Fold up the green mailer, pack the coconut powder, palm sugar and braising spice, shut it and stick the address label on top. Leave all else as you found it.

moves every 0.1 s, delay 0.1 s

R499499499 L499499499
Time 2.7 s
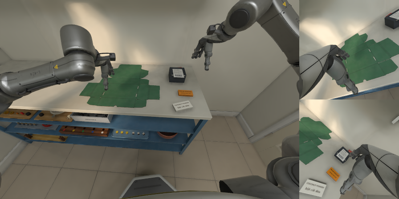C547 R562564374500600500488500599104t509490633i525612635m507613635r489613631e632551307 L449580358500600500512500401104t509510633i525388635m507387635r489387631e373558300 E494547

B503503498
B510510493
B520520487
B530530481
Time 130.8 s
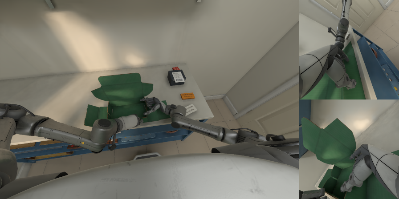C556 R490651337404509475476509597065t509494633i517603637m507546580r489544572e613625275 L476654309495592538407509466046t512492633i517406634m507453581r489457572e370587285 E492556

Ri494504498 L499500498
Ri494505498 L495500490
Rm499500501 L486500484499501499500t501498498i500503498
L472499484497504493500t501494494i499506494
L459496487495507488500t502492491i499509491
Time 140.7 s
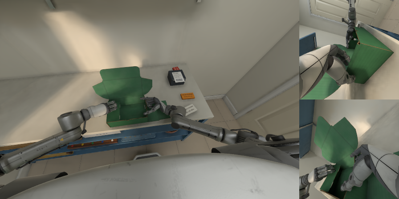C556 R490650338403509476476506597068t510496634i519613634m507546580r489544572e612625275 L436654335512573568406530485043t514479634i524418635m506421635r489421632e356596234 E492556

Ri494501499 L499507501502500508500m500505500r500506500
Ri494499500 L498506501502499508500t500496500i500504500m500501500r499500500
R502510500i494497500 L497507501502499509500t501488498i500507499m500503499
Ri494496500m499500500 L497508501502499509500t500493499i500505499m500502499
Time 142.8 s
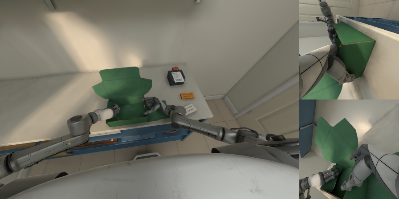C556 R489650338403509476476504597062t510497634i516602637m507547580r489544572e611625277 L434658336486561578401495487045t514475634i520408635m504419634r488425632e357599238 E492556

Ri496497500 Lt500497499
Lt500497499
R499511500i496498500 Lt500497500
Ri496499499 Lt500497500
Ri496499499m500500501 Lt500497500
Ri496500499 Lt500497499
Lt500497499
Lt500497499
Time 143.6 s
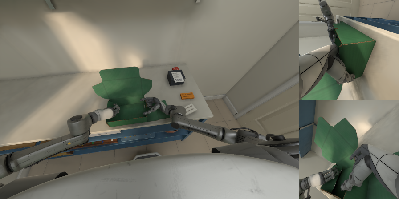C556 R489650338403509476476504597062t510497634i516602636m506547581r489544572e611625277 L434658336486561578401495487045t514475634i520408635m504419634r488425632e357599239 E492556

Lt500497500
Rm501500500 Lt500497500
Lt500497500
Ri496499500 Lt500497499
Lt500497499
Lt500497499
Rm500499499 Lt500497500
Lt500497500
Ri496499499m499500500 Lt500497500
Rm499500500 Lt500497499
Ri496500499 Lt500497499
Ri496500500 Lt500497499
L488520506497497506500t500497500
L488521506498497506500t500497500
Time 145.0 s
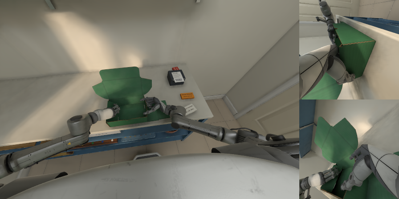C556 R489650338403509476476504597061t510497634i517603636m506547580r489544572e611625277 L434658336486561578401495487045t514475633i520408635m504419634r488425632e357599239 E492556

L488522505t500497500
L487523506498497506500t500497499
Ri496499499 L487524506498497506500t500497499
Rm500501500 L487525506499497506500t500497499
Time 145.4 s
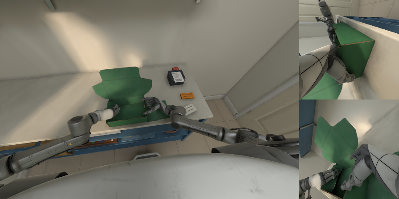C556 R489650338403509476476504597062t510498634i517604636m506547580r489544572e611625277 L434658336486559579401495487045t514475634i519408635m504419634r488425632e358600237 E492556

Ri496500499 L487526506t500497499
L487525506498496507500
Ri496499500m501500500 L486523506496496507500
L486521506494496506500t500496500
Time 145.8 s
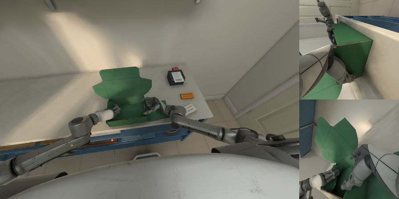C556 R489650338403509476476504597061t510498634i517603636m506548580r489544572e611625277 L434659337486557581401496487047t514476633i518408635m503418634r488425632e359603235 E492556

L486519506493497506500t500496500
Rm500500501 L486517506493497506500t500496500
Lt500497499
Lt500497500
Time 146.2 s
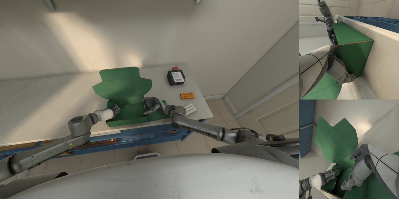C556 R489650338403509476476504597061t510498634i517603636m507547580r489544572e611625277 L434659337487559579401495487047t514475634i518407635m503416635r488425632e358600237 E492556

Lt500497500
Rm499500501 Lt500497500
Lt500497499
Lt500497499
Lt500497499
Lt500497500
Lt500497500
Ri495499500 Lt500497500
Lt500497499
Rm501500500 Lt500497499
L487519505t500497499
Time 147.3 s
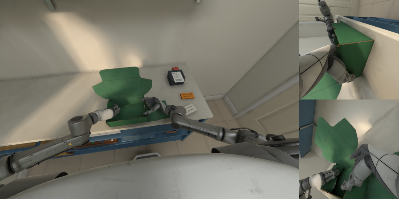C556 R489650338403509476476504597062t510498634i517605636m506547581r489544572e611625277 L434659336486560579401495487047t515475633i519406635m503416635r488425632e357600238 E492556

Ri496498499 L488521505498497506500t500497500
Ri496499499 L488522505t500497500
Ri495501499 L487523505498497506500t500497500
L487524505t500497499
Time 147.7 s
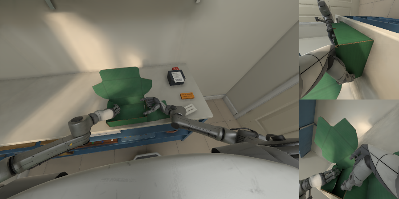C556 R489650338403509476476504597061t510498634i517603636m507547581r489544572e611625277 L434659337486559580401495487047t514475634i518407635m503417635r488425632e358601237 E492556

Rm499499499 L487525505498497506500t500497499
L487526505t500497499
L487527505497496507500t500497500
L487524506t500496500
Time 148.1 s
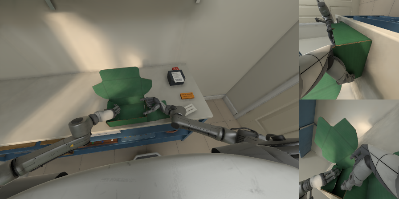C556 R489650338403509476476504597062t510498634i516605636m506547580r489544572e611625277 L434659337487557581401496487048t514475633i518407635m503416635r488425632e359604235 E492556

L487520506494497507500t500496500
Rm500501500 L487516505493497506500t500496499
L487514505493497506500t500496499
L487513504
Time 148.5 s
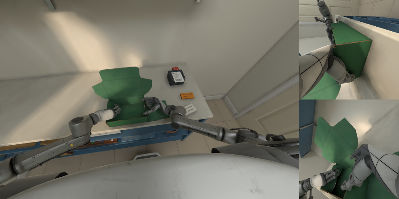C556 R489650338403509476476504597062t510497634i517605636m506547579r489544572e611625277 L434660337487559580401496487050t514475634i518404635m503414635r488425632e359602236 E492556

Ri495501499 L487514504
Lt500497500
Rm501500501 Lt500497500
Lt500497500
Lt500497499
Ri495502499m500500501 Lt500497499
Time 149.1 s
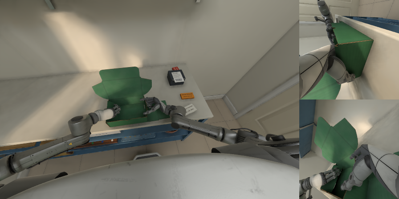C556 R489650338403509476476504597063t510497634i516605636m507547580r489544572e611625276 L434659337486560579401495487050t514475634i519403635m504413636r488425632e358600237 E492556

Lt500497499
Lt500497500
Lt500497500
Ri495501498m499501501 Lt500497500
Ri495502498 Lt500497499
Lt500497499
Lt500497499
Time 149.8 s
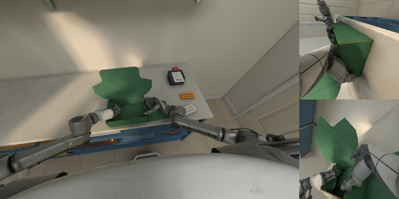C556 R489650338403509476476504597063t510498634i517605636m506547581r489544572e611625276 L434659337486560579401495487050t514475634i519403635m504413636r488425632e358600238 E492556

L488513504494497505500t500497500
Ri495503499 L489510503489497503500t500497500
Ri495502499 L489510502484497502500t500497500
Ri495500499m501500500 L489510501481498501500t500497499
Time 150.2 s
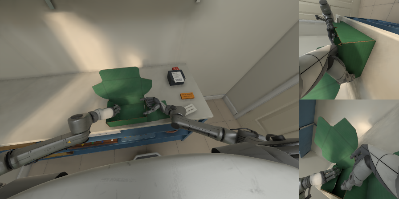C556 R489650338403509476476504597063t510498634i517607636m506547581r489544572e611625276 L434659336487566574401495486050t514475634i520403635m504413636r488425632e356597241 E492556

L489511500479498500500t500497499
L490512499479498500500t500497499
Rm500500499 L490514498479498500500t500497500
L491515497478498499500t500497499
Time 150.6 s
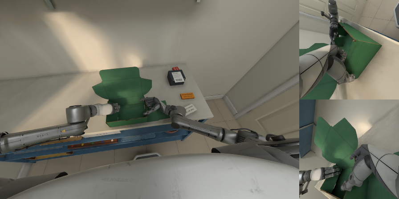C556 R489650338403509476476505597063t510496634i517604636m507547581r489544572e611625275 L434659336491582557401498487050t514475633i522405635m502413635r488425632e352583254 E492556

Rm499499500 L491515496477498499500t500497499
Ri496502499 L490516495477498500500t500496499
L490517495478499500500t500496499
Ri495502499 L491518494478499500500t500495500r501502499
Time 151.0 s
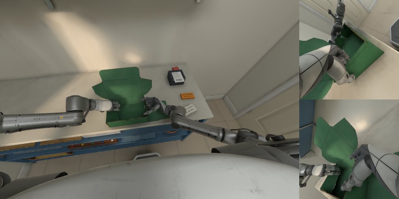C556 R489650338403509476476505597063t510496634i517603636m506547580r489544572e611625275 L434659335497594534401502486051t514477633i522408636m503412636r487422632e353568269 E492556

Ri495501499 L492521494480499500500t500494499
L492526492483499502500t500494499r501501500
L491527491488499504500
R498500500m501501500 L498500499503500501500t500493499r501501500
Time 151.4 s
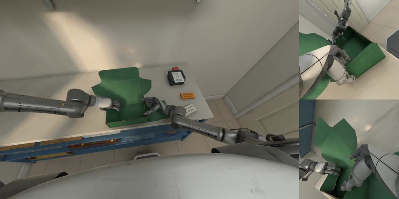C556 R489650338403509476476505597062t510496634i517603636m506546580r489544572e611625275 L435660335503599517401506485051t514479634i523411636m502414633r488419631e359552285 E492556

Ri495501499 L498501500500500500500
Ri495501499 L497503500
Rm500500501
Ri497499500
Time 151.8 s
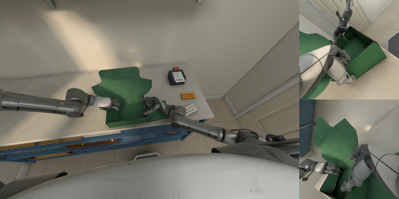C556 R490649337403509476476505597065t509495633i515603636m507547580r489544572e613625274 L436659335506598517402508484049t514479634i525413636m505415636r489421631e360550284 E492556

Ri498500500
Ri498499500
Ri499499500m499500500
hold
